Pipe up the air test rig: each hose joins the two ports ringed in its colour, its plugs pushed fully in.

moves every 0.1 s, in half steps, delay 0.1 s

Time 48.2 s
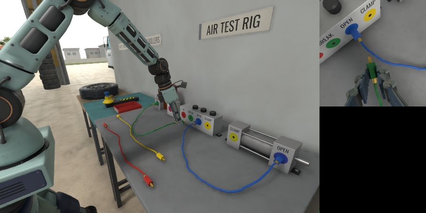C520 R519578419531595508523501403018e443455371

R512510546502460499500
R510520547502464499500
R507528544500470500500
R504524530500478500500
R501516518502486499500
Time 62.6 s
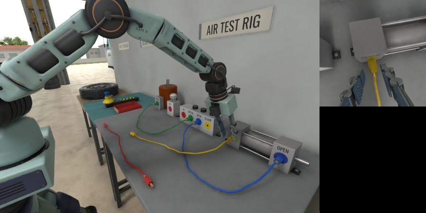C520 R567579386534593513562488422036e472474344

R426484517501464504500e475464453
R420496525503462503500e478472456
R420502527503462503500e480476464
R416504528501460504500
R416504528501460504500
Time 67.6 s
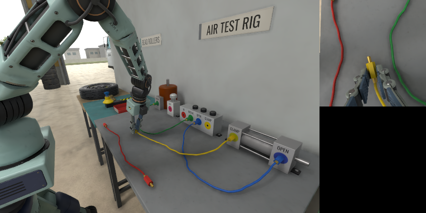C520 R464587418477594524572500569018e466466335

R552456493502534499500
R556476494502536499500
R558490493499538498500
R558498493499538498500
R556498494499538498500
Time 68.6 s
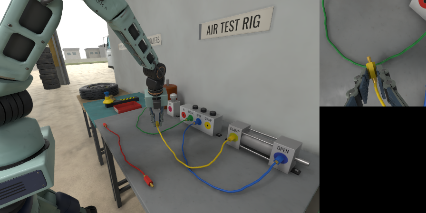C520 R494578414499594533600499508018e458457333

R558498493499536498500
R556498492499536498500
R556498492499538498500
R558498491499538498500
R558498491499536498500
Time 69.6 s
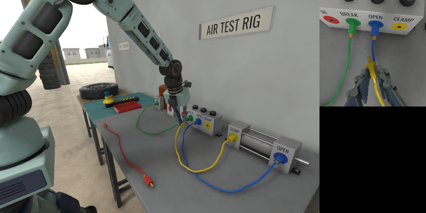C520 R525577411521595525581497442018e457458346

R554512492499538498500
R550520493499534498500
R544526493499528498500
R532522496499520498500
R520516497499512498500
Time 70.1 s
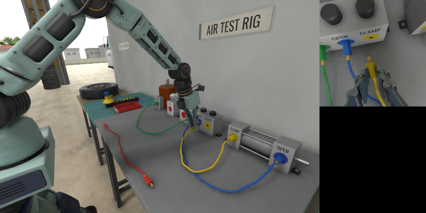C520 R538582409528595516560496420018e460463356

hold
hold
hold
R500500500
hold
R509500504500502500500
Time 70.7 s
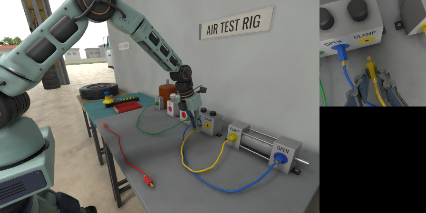C520 R540583409529594515557496418018e461465358

R517500508500504500500
R526500514500504500500
R529500515500504500500
R524500514
R520500511
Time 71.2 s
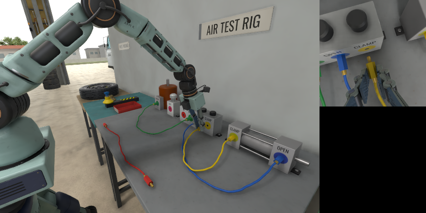C520 R545583411529595514555496416018e464469360

R517500510
R517500510501500498500
R518500512
R522498515503500495500
R527498518e512516499
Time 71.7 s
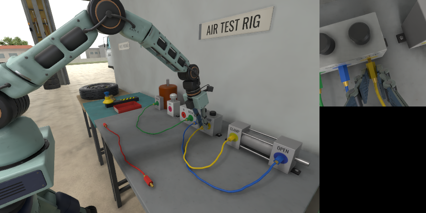C520 R549583414529595514554496416018e466473362

R527498518
R527498516505500495500
R520498513
R520498513504500493500
hold
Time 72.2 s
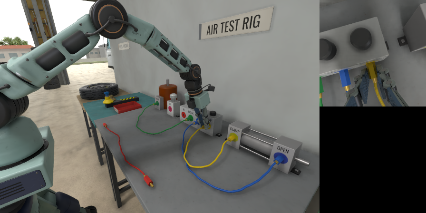C520 R551584415529594515555496416018e468475361

hold
R510498506501500498500
R499498498500502500500
R497498497
hold
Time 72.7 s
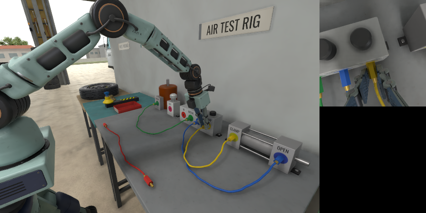C520 R551584415529594515555496416018e467474361

R498498499498500501500
hold
hold
hold
R497498497500500500518
hold
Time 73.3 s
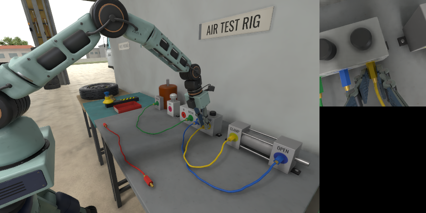C520 R551584415529595514555496416018e467474362

hold
R500500500
hold
hold
R498498501
R493490498500496500500
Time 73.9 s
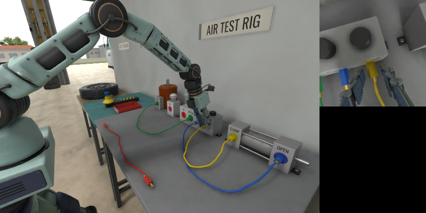C520 R550583415529595514555496416036e467474361

R486478495500492500500
R469462494500484500500
R450456499500474500500
R423466508500466500500
R406484518501464502500
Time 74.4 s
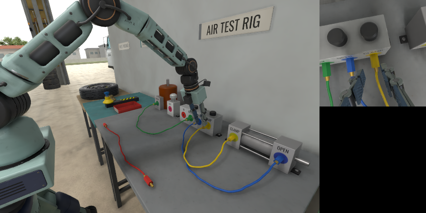C520 R544576414528594518564495424036e463466356

R393496526501464502500
R393502526501466502500
R392504528501466502500
R394502528501466504500
R394502528501464504500
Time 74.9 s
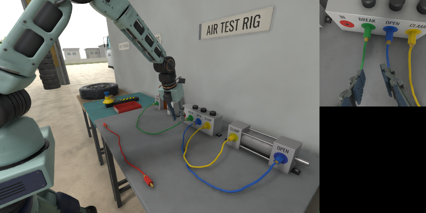C520 R516575420521594526586496449036e453455351

R390504529501464504500
R390504531501464502500
R392504528501464502500
R394504528501464502500
R391504526501464504500
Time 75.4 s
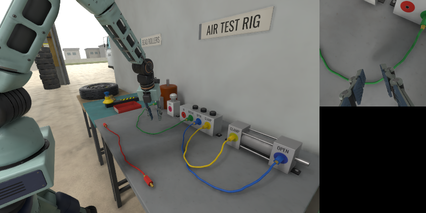C520 R486575427510594532598497480036e447450349

R394502528501466504500
R392502528501466502500
R390504531501464502500
R390504529501464502500
R393504526501464504500
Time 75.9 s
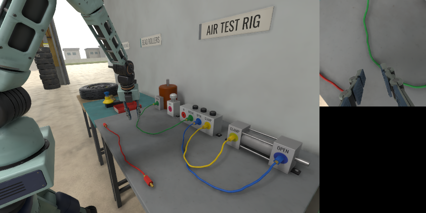C520 R457576434498594533599498513036e443448351

R392502528501464504500
R392504528501466502500
R394504528501466502500
R403502523501468502500
R416502520501472502500
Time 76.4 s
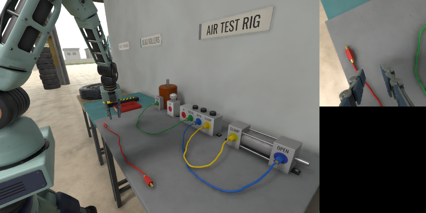C520 R427577441486594531590499544036e440448358

R440502516501480502500
R465502509501488502500
R483500505
hold
hold
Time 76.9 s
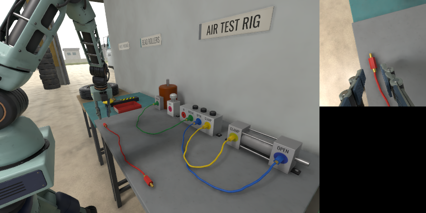C520 R413577444480594528581500558036e439449364

hold
R501510502
R497524505
R494542508
R492554510
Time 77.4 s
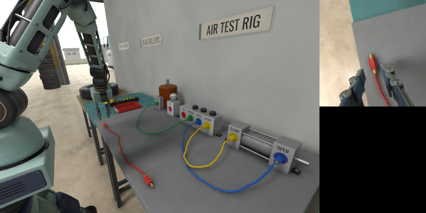C520 R413580445480594528581500558037e440451366

R492552510
R494544508
R495534505
R497524503
R499512502
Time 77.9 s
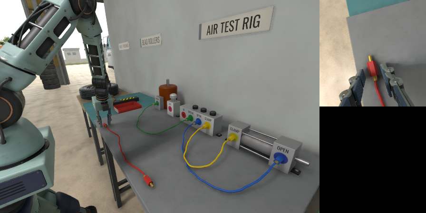C520 R411592447480594528581500558036e440457376

R500504500
hold
R500502500500500500464
hold
hold
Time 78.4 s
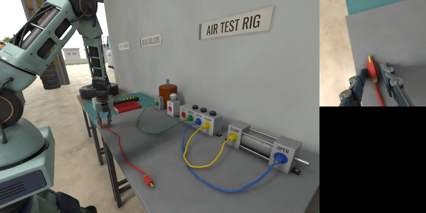C520 R410594448480594528581500558035e440457378

hold
hold
hold
hold
hold
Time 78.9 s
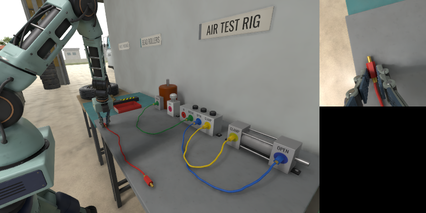C520 R411594448480594529581500558018e440457378

R504488501498504501500
R511474503498506501500
R525452508500512500500
R538436511501520502500
R555440514501530502500
